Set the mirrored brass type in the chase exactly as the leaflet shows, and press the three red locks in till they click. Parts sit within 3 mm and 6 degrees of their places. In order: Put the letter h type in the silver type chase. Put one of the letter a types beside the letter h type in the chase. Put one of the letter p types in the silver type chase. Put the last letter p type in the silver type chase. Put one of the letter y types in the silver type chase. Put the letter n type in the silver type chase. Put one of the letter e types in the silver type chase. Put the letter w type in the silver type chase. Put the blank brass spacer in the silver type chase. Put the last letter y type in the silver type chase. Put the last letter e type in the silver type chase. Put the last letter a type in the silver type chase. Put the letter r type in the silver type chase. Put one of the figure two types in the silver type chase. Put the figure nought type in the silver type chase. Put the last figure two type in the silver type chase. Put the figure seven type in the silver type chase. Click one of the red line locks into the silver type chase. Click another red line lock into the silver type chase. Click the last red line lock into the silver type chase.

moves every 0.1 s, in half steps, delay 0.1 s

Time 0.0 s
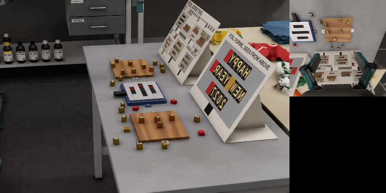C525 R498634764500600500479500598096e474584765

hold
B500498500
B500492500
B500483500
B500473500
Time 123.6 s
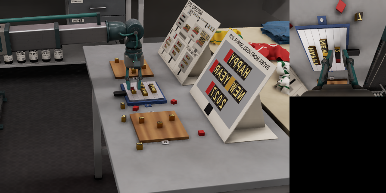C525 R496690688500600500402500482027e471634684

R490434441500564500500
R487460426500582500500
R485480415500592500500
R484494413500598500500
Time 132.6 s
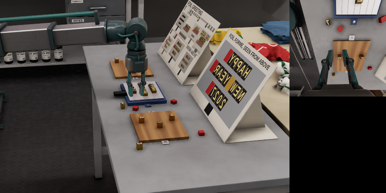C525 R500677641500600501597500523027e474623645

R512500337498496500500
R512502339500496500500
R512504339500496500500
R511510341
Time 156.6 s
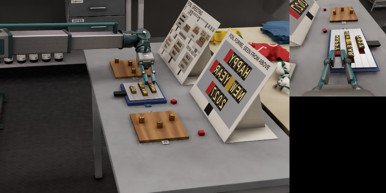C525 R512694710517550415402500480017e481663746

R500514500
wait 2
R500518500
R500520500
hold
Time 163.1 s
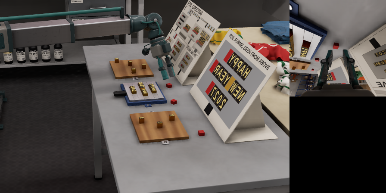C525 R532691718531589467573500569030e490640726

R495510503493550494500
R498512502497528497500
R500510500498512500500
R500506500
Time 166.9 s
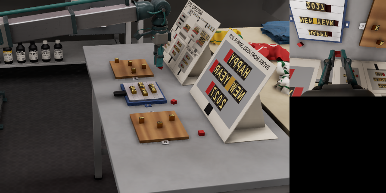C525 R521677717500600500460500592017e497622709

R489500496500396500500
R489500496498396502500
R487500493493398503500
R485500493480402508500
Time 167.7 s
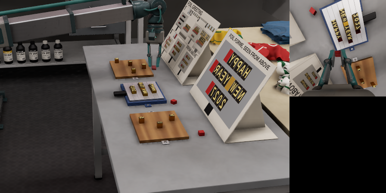C525 R516677714499597476400501507017e493623717

R483504486400468497500
R484520486404472492500
R486540489410476489500
R489558494431482489500
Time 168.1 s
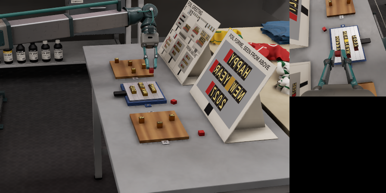C525 R513679711509571430401500487017e487636738

R492564498455488492500
R496554499
R498538500
R500520500
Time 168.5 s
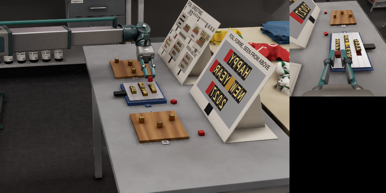C525 R512688711517550415402500480017e481657747

R500510500
hold
hold
hold
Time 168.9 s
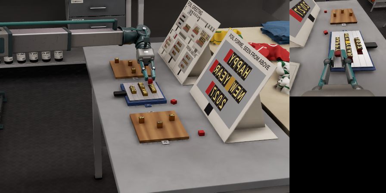C525 R512690711517550415402500480017e481659747

hold
R501504496
R502506492
R502508492
R501510494
R500512498
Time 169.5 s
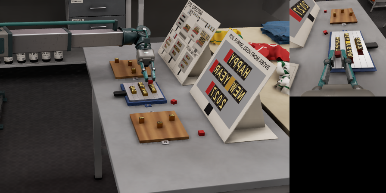C525 R512691710517550415402500480017e481660746

R500514500
R500512500
hold
hold
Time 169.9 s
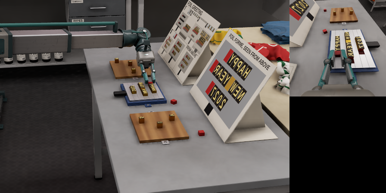C525 R512693710517550415402500480017e481662746

hold
R500504500
R500510500
R500514500
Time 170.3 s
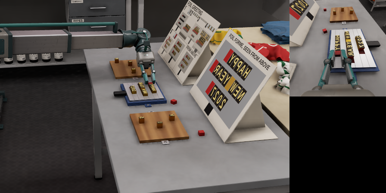C525 R512694710517550415402500480017e481662746

R500518500
hold
hold
hold
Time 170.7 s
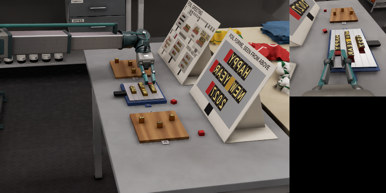C525 R512694710518549415402501480017e481664747

R500510498
R500506498
R500504498
R500502498502500502511
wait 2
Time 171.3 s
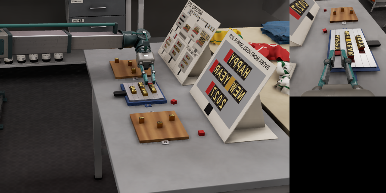C525 R512694710517550415402500480017e481663747

hold
R500498500
R500488500
R500472498502500500500
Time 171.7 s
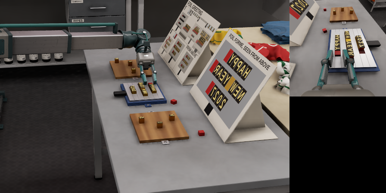C525 R512694710517550415402500480028e481663746

R506442493508498502500
R512420484518494504500
R523416468535488507500
R533428452554482514500
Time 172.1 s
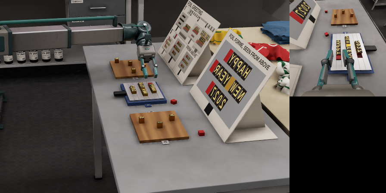C525 R513685708518555418402500479028e481655744

R544456436571476521500
R552480427582472526500
R555496424588470531500
R555500422589470535500
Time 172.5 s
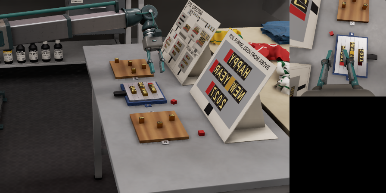C525 R521678698518584449406499466028e486633723

R555500422588470539500
R556500420585470543500
R556506420584470548500
R553514421581470550503
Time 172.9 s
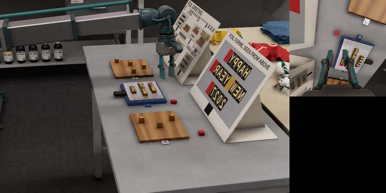C525 R530678685501600497414499450028e502623687

R548536428572472548503
R539558441557478541503
R525570460537484530500
R513570476521492519500
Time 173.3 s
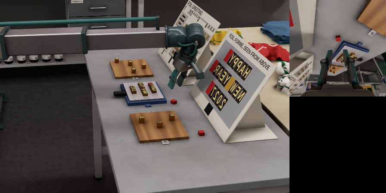C525 R537684674473591533422500437031e525631657

R504554489
R501536496503498503500
R500520500
hold
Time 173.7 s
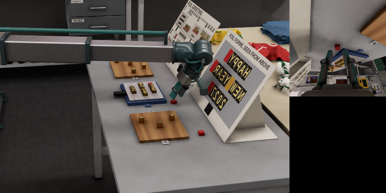C525 R538692672467586538424500435031e532643650

R500504500
hold
hold
R502510500
R502520500
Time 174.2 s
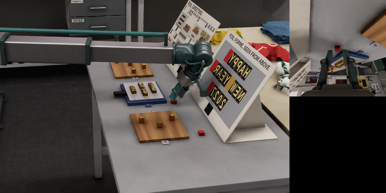C525 R538693672467587538424500435031e532644650

R502528500
R500528500
R500520500
R500512500500500500476
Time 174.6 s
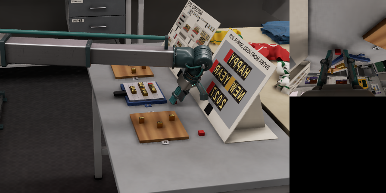C525 R538697672467587538424500435031e532647650

R500506500
hold
hold
hold
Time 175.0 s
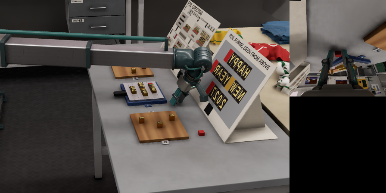C525 R538699672467587538424500435021e532649650

hold
R500498500
R500486500
R500470502
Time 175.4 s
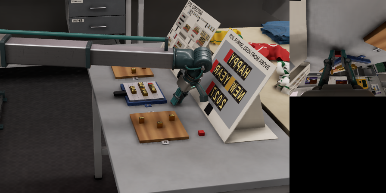C525 R538698672467587538424500435017e532649650

R497438505497502497500
R491410512491504492500
R478398526479508483500
R463406541465514472500
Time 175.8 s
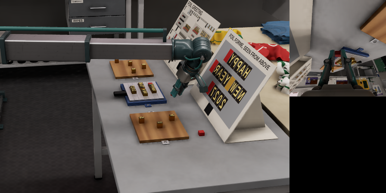C525 R538688673470588536423500436017e531641652

R446436562447522460500
R435464576432526453500
R424486586421530450500
R422494590417530450500
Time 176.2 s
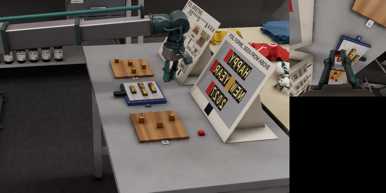C525 R529678683493599510416499446017e512624671

R419498591412530453500
R419498591409530456500
R419498591408532460500
R419502591407530464500
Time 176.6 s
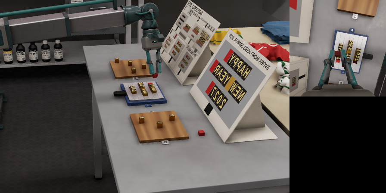C525 R516677698516590460408499462017e486626708

R425520584414528472500
R435542574425524478500
R454560552446518486500
R473566531467512493500
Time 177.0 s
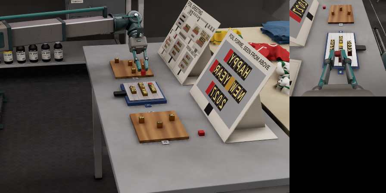C525 R505680710519562424403500475017e472644741

R487554514
R495538505
R500520502
R500510500
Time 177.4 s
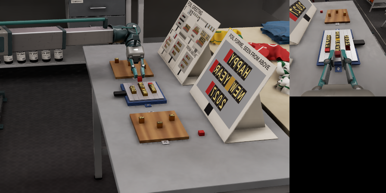C525 R501689714517550415402500480017e470658750

R500506500
hold
hold
hold
hold
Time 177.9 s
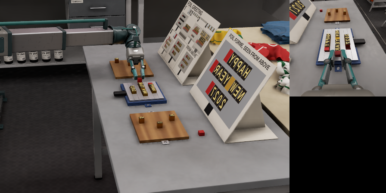C525 R501690714517550415402500480017e470660750

R501502496
R502504492
R502508492
R501510494
R500514498
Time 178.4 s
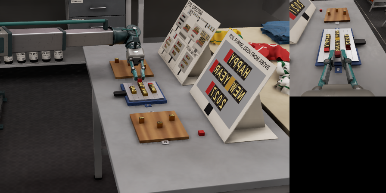C525 R501691713517550415402500480017e470660749

R500514500
hold
R500506500
hold
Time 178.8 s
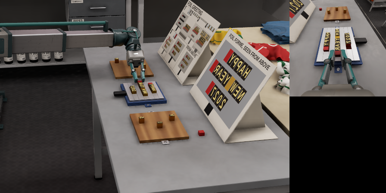C525 R501693713517550415402500480017e470662749

hold
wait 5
R500504498
R500510498
R500514498
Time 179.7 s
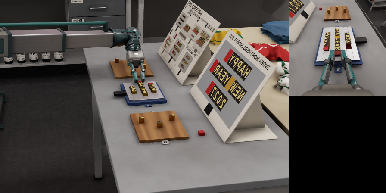C525 R501694713517550415402500480017e470662749

R500516498
R500518498
hold
hold
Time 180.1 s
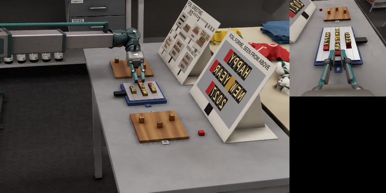C525 R501694713517549415402500480017e470663749

hold
R501510496
R501506496
R501504496
R501502496502500500511
hold
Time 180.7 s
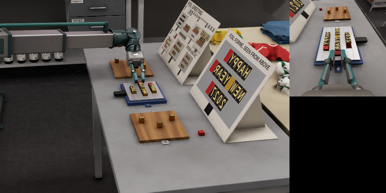C525 R501694713517550415402500480017e470663749

hold
hold
R500498500
R500488500
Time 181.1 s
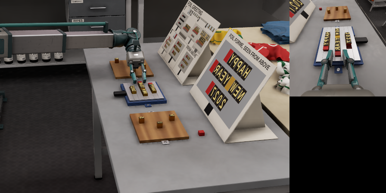C525 R502694713517550415402500480028e470663748

R500470498
R504440491504504501500
R508416479510510502500
R519410457520520504500
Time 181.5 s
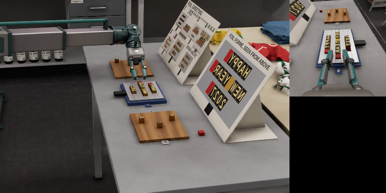C525 R502688712516551416402500481028e471659748

R531422433530530502500
R545452401543544501500
R557478377553554499500
R564494362560562494500
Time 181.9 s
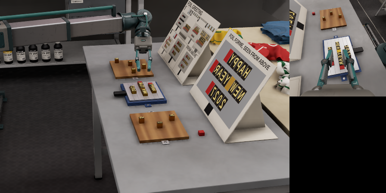C525 R507677700501566425400501500028e481641736

R567500357564564489500
R568502355565566483500
R569502355562566476500
R571502356560566470500
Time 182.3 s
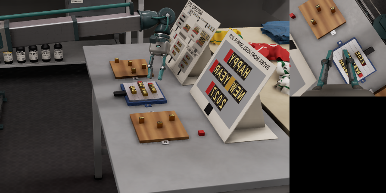C525 R518677677484589457407500536028e501629701

R573502356556566465500
R574500354554566458500
R574500352548566455500
R576500353543566450500
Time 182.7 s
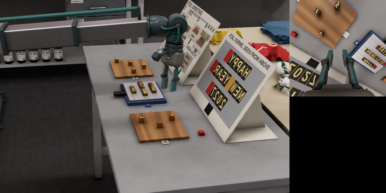C525 R531677652493599492427500569028e509623661

R576500353538564447500
R576504355532564443500
R570512362527560442500
R560536382519552449500
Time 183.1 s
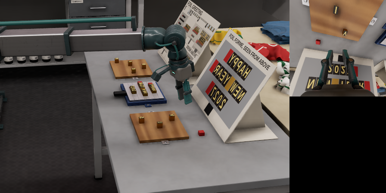C525 R543677628524596511458500591028e506624628

R547560406513542458500
R531576439506526473500
R517578467501516484500
R508560490
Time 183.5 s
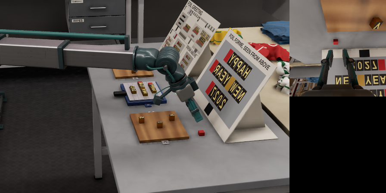C525 R551686613547588510480499598028e500635612

R502540498
R500522500
hold
hold
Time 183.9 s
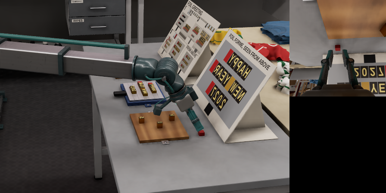C525 R551693612549587509482500598028e499643612

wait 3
R500510500
R500520500
R500528500
R500528500
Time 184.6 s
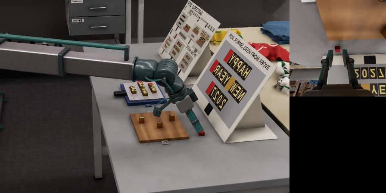C525 R551694612549587509482500598028e499645612

R500520500
R500514500500498500479
hold
hold
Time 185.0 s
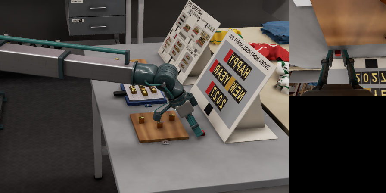C525 R551698612549587509481500598028e499648612

hold
hold
hold
hold
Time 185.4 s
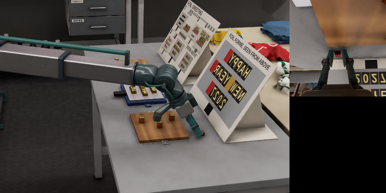C525 R551699612549587509481500598022e499648612

hold
R500498500
R500486500
R500470500
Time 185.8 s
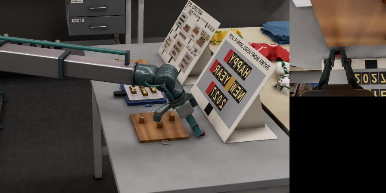C525 R551698612549587509481500598017e499648612

R497438505500498502500
R491412512499494506500
R479398532497486514500
R466404554495476523500
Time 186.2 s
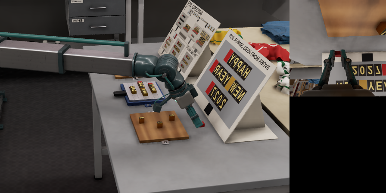C525 R551688613547588510479500598017e499641612

R448430583488462536500
R433460606482450547500
R419484624474440554500
R412496635468436557500
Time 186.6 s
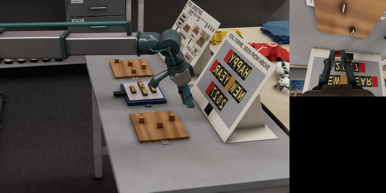C525 R542677627526596511458501591017e502626622

R409500638459434557500
R409502638456434554500
R409500638451432549500
R409500638446432544500
